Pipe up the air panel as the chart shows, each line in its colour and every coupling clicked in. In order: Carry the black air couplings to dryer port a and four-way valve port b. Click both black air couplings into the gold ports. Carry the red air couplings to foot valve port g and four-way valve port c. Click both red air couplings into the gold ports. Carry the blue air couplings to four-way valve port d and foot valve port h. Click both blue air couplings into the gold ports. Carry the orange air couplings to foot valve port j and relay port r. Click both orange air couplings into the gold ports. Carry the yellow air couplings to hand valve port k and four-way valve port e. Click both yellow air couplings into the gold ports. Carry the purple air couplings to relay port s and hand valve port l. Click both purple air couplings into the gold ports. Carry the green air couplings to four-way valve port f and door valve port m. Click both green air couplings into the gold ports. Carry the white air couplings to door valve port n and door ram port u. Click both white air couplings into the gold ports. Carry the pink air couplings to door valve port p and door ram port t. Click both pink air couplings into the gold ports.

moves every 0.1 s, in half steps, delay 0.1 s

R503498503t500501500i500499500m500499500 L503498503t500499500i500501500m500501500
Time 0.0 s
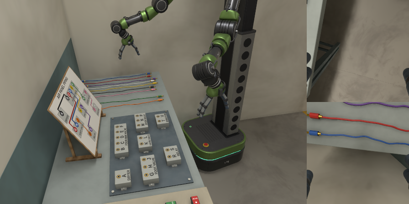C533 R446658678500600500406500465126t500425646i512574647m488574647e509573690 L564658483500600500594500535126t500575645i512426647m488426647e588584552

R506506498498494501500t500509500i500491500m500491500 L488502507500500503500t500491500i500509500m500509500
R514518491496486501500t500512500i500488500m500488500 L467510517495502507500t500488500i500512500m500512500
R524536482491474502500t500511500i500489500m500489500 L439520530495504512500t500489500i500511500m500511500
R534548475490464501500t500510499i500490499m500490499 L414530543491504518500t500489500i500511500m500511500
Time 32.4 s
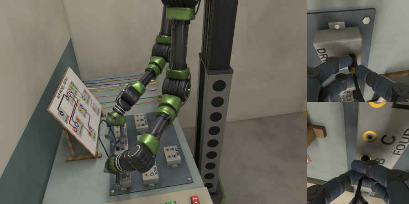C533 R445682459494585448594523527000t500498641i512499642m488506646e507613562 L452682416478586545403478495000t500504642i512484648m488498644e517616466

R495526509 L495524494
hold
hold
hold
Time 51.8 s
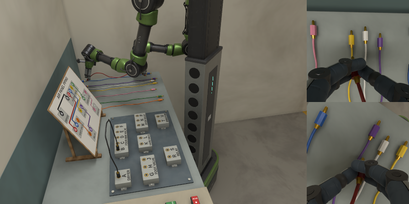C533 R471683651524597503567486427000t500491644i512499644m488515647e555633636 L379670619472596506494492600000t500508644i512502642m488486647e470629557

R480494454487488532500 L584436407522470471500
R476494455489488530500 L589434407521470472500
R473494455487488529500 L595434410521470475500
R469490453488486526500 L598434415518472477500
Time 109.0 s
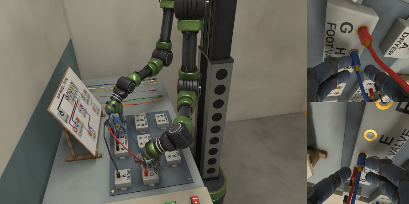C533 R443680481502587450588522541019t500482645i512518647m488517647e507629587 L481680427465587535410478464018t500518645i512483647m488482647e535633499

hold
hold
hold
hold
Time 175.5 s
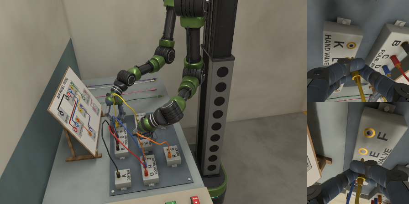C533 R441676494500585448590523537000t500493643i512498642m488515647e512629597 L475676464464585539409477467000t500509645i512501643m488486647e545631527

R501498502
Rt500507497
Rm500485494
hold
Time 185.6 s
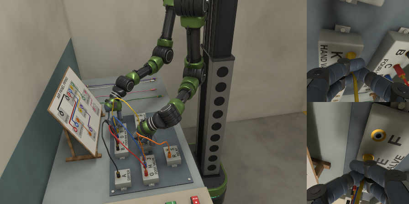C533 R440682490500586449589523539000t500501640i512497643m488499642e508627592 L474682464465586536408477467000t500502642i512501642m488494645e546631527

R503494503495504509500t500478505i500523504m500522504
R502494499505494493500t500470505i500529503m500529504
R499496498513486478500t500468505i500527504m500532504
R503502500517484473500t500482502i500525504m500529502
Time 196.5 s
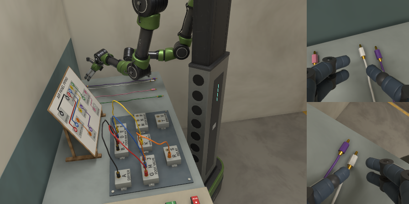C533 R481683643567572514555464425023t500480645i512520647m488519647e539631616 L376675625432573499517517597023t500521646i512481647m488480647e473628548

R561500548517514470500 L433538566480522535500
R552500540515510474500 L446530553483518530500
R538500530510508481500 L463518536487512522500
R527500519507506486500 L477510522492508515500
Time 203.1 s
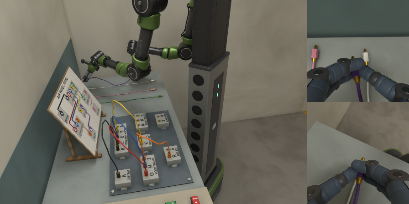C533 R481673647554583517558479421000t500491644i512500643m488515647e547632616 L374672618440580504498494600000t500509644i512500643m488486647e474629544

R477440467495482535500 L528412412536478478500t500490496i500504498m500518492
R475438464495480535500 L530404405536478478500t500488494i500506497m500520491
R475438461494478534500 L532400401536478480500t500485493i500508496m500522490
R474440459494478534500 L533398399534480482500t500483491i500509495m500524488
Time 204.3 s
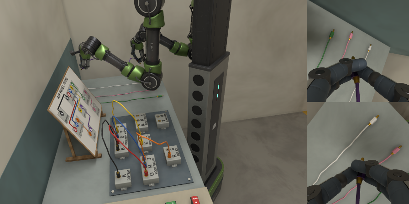C533 R466647627496598517585512449000t500491644i512500643m488515647e560633614 L390627572461585535461450577000t500508643i512503642m488486647e492633527

R489472459493482519500 L531450435516496484500
R495484475 L519470461
hold
Lt500488495i500505498m500523489
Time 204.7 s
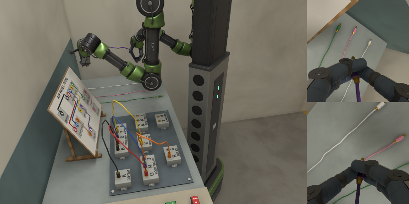C533 R464642620485598513588519456000t500491644i512500643m488515647e563633615 L395620562467584542455447572000t500508643i512503642m488486647e491633526

Lt500494498i500501500m500518492
R503498500 Lt500496499i500499501m500516493
hold
hold
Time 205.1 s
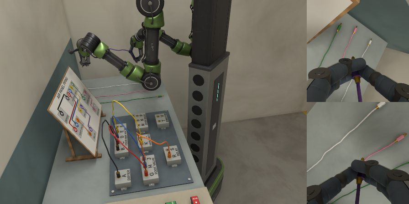C533 R464642620484598513588519456000t500491644i512500643m488515647e563633615 L395619562467585542455447572000t500510644i512502643m488486647e491633526

hold
hold
hold
hold
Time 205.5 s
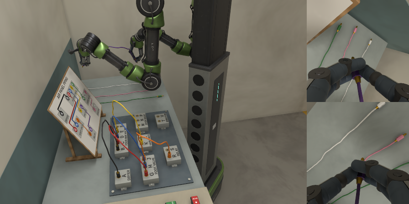C533 R464642620485598513588519456000t500491644i512500643m488515647e563633615 L395620562467585542455447572000t500510644i512502643m488486647e491633526

hold
B500500502
B499499510
B497498521
L504498499 B496497533
B495496543
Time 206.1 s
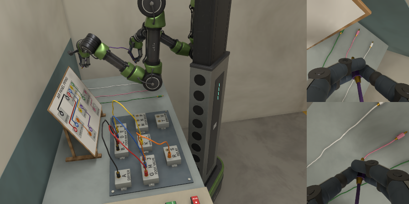C533 R462642617484598512590519460000t500491644i512500643m488515647e562633615 L395620556465585540452447570000t500510644i512502643m488486647e492633524

R504498499 B494494553
B492493561
B492493568
B491493574
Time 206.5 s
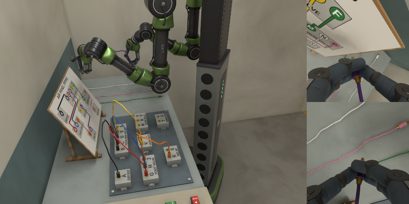C533 R458642605483598510594519472000t500491644i512500643m488515647e557633618 L400620536460585535443447563000t500510644i512502643m488486647e501633518

B491492579
B491492582
B491492582
Rt500506498m500485494 B490492581
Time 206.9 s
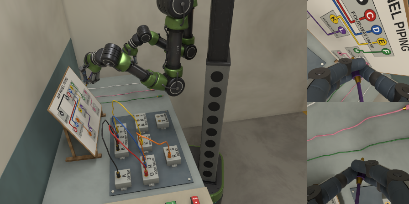C533 R455642583481598505598519497000t500491644i512500643m488515647e548633619 L416620501453585524429447547000t500510644i512502643m488486647e516633509

B490492579
B491492576
B492493570
B493493563
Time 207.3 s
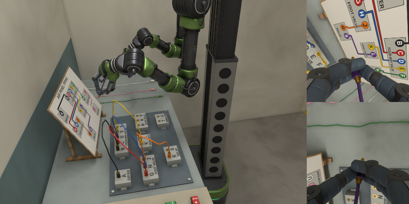C533 R457642563480598501596519519000t500490644i512500643m488514647e539633619 L438619474448585513421447530000t500510644i512502643m488486647e533633505

B494494555
B495496545
B496497535
B497498524
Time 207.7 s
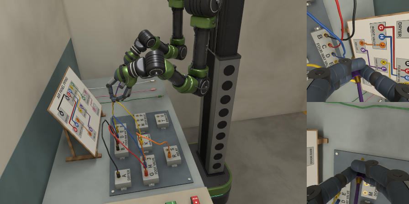C533 R460642550480598498592519533000t500490644i512499643m488514647e533633618 L455619460447585505417447517000t500510644i512502643m488486647e546633504

B498499513
hold
hold
R500500500 L504500499
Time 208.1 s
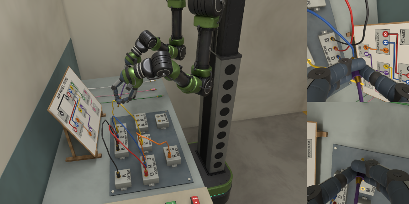C533 R461642547480598497591519537000t500490644i512499643m488514647e531633617 L459620457447585503416447514000t500510644i512502643m488486647e549633504

R498502491493498501500 L521514490500492500500
R494508477483496501500 L545530478500484497500
R490516456473492502500 L574550467502474496500
R490524438467490501500 L599564462505468493500
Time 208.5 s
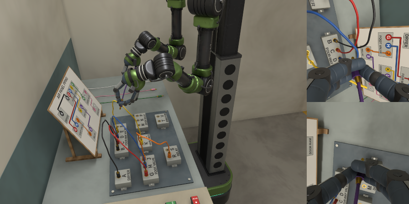C533 R460643545480598492591521537000t500490644i512499643m488514647e531633617 L462622454447585501416448510000t500510644i512502643m488486647e551633506

R492534418463486500500 L614574465508466491500
R497542403463484497500t500509496i500498499 L620578472514464488500
R503552388464480494500t500511495i500496498m500483493 L616582483519466489500t500490496i500503498m500517492
R511558379467478491500t500514493i500494497m500481491 L611584493525468489500t500488494i500505497m500519491
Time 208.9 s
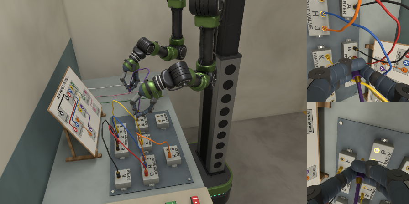C533 R459648531482594473588528539000t500491644i512499643m488514647e532633618 L480634449452587496413451492000t500510644i512502643m488486647e559632518

R520564374471478490500t500516492i500492496m500479490 L601584502528472490500t500485493i500507496m500521490
R526566372475478489500t500518491i500491495m500477489 L590584508532474491500t500483492i500508496m500523489
R531568372480480488500t500520489i500490494m500475487 L578588513533478493500t500481491i500509495m500525488
R537570373481480487500 L568592513537480495500t500483492i500508496
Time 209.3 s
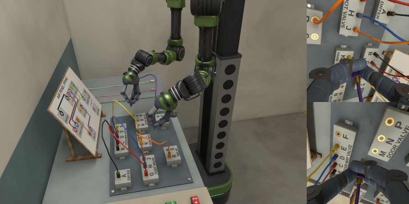C533 R462659511491590457585529545000t500492644i512497642m488514646e529633614 L496648449456590503414459471000t500509644i512504642m488486647e560630530

R541570374484480484500t500519490 L557600512539484496500t500489495i500503498m500520491
R544568378487482485500 L549604511541486497500t500495499i500499501m500516494
R541558390491484486500 L539600509539490496500m500516493
R537548407493486488500 L529590507534492497500t500494498
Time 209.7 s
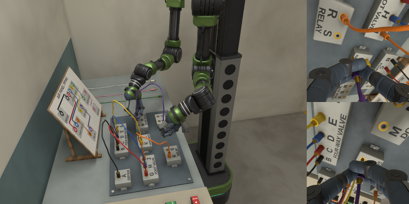C533 R467668493502587450582527550000t500492643i512497642m488514646e523632604 L504662451457589516416467457000t500509644i512503642m488486647e556629533

R527534433495490491500 L519570505524496498500t500490495i500502498m500517492
R519522458 L514548504517498499500t500490496i500501499m500516493
R512510480 L508526504t500492497m500514494
Rt500514494i500495498m500478490 Lt500493497
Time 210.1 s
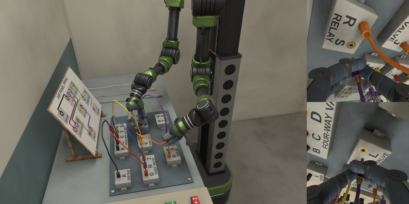C533 R472676479510585448580524555000t500492643i512497642m488514646e520630596 L507675451457585530417476449000t500510645i512502643m488487647e554630530

Rt500508497i500499500m500483492
R503498500t500505499i500501501m500485494
Rt500506498
Rm500486494
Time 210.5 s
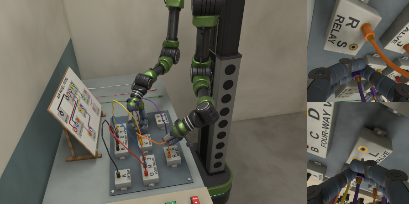C533 R472676479510585448580524555000t500490645i512498643m488514646e520630595 L508676452457585531417476449000t500511645i512502643m488487647e554631529

hold
hold
Rt500508497m500486494
hold
L503498503
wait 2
R497508503498496501500 L500506500497506503500
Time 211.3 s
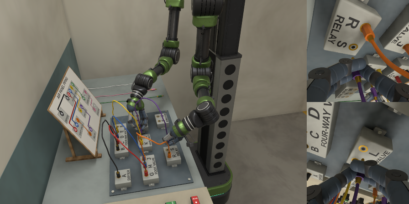C533 R473676479510585448580524555000t500490645i512498643m488514646e520630595 L508676452457585531417476449000t500511645i512502643m488487647e554631530

R494516502500492503500 L497516497494514505500
R494520502 L497522497494514505500
R497520503 L497522500
R500518503 L500520503
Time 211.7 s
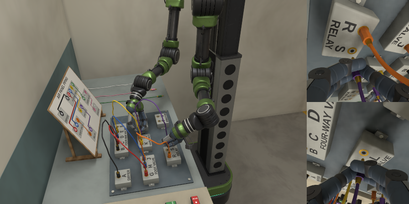C533 R472678479511585448578525557000t500490645i512498643m488514646e519630594 L507678451457585531415474454000t500511645i512502643m488487647e554631528

R501516504 L501516504
R501512504 L503512503
R503512503 L501512502
R501512502 L501512502
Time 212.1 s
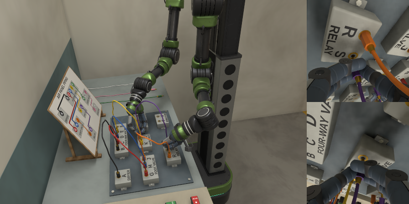C533 R472681479511585448578525557000t500490645i512498643m488514646e519630594 L507681451457585531415473455000t500511645i512502643m488487647e554631527

R501510502 L501512502
R501510504 L503510500
R501510507t500510496i500498499m500485494 L504510499t500489495i500502499m500516493
R504512505t500513494i500496498m500483493 L502508499t500486494i500504498m500518492
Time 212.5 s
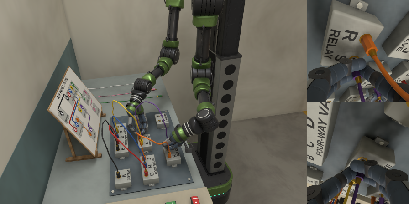C533 R472682479511585448578525557000t500490645i512498643m488514646e519630594 L507683451457585531415473455000t500511645i512502643m488487646e554631527

Rt500515493i500494497m500482492 L498508501t500482491i500506497m500517493
R504512499t500518491i500492496m500480491 L495508504t500480489i500507496m500519492
R502510496t500520490i500491495m500478490 L496508508t500478488i500509495m500521491
R500510497t500522488i500490494m500476488 L501506507t500478487i500509494m500523490
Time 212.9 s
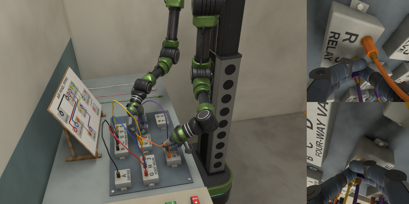C533 R472683479511584448578525557000t500491644i512497642m488513646e519630594 L507684451457585531415473455000t500509643i512504642m488486647e554631527

R497510500
R500512503 L503506503i500509495
R501512504t500521489 L500506500
hold
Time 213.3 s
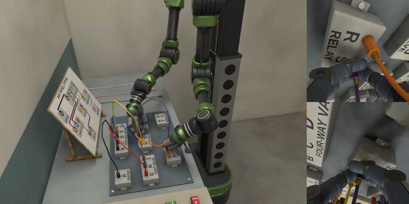C533 R471683479511584448578525557000t500491644i512496642m488513646e519630594 L507684451457585531415473455000t500508643i512504641m488486647e554631527

L500504500500500500500
R503510503
hold
hold
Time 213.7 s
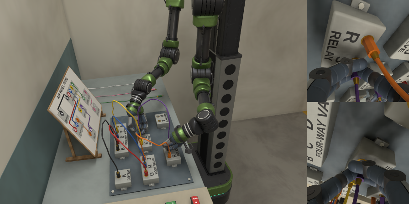C533 R471683479511584448578525557000t500491644i512496642m488513646e519630594 L507684451457585531415473455000t500508642i512504642m488486647e554631527

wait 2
R501508504
R501506507
R504506505
R507508502
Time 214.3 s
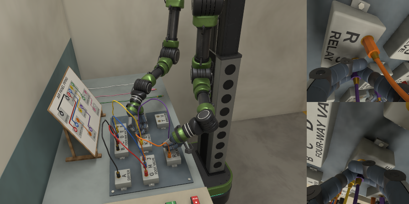C533 R471683479511584448578525557000t500491644i512496642m488513646e519630594 L507684451457585531415473455000t500508642i512504642m488486647e554631527

R506510495
R502510493
R497512497
R497512503
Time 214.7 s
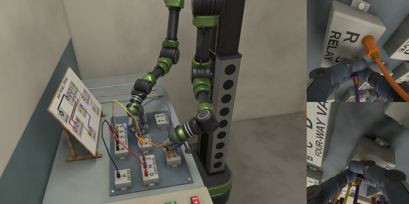C533 R472683479511584448578525557000t500491644i512496642m488513646e519630594 L507684451457585531415473455000t500508642i512504642m488486647e554631527

hold
R501508504
hold
R503508503
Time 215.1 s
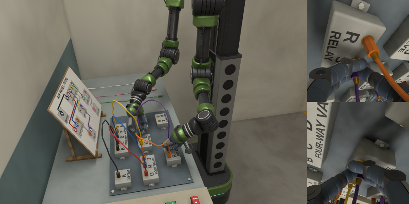C533 R471683479511585448578525557000t500491644i512496642m488513646e519630594 L507684451457585531415473455000t500508642i512504642m488486647e554631527

hold
hold
hold
hold
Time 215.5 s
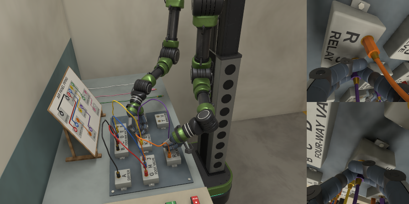C533 R471683479511585448578525557000t500491644i512496642m488513646e519630594 L507684451457585531415473455000t500508642i512504642m488486647e554631527

hold
hold
hold
R501504502t500512494i500495497m500486495 L500502500t500482490i500507496m500522490
R501500502t500501500i500499500m500498500 L500498500t500492496i500497500m500513494
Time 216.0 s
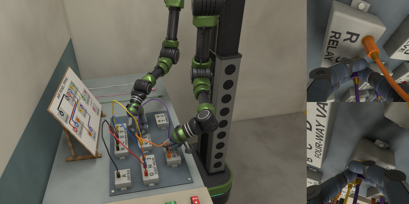C533 R471683479511584448578525557000t500491644i512496642m488513646e519630594 L507684451457585531415473455000t500508642i512504642m488486647e554631527

R501498502t500499500i500501500m500501500 L500496500499498498500t500505501i500485504m500502498
R503494500503502500500t500498500i500503500m500502500 L500492503500494497500t500510503i500480505m500498500
R506484498504504499500t500497500i500504500m500503500 L499482506502490493500t500511503m500498500
R507474496507506499500t500495500i500510501m500505500 L501470510502488490500t500509503m500498500
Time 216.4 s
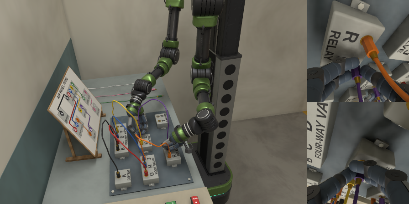C533 R472683479511585449578524557001t500489644i512498642m488516646e519630594 L507683451457585531415474454010t500514644i512490645m488484647e554631527

R506474498t500495501i500515503m500505500 L499472508501490492500t500503501
Rt500496501i500515504m500503500
R504492502t500497501i500511503m500499500 L501492504
Rm500496500
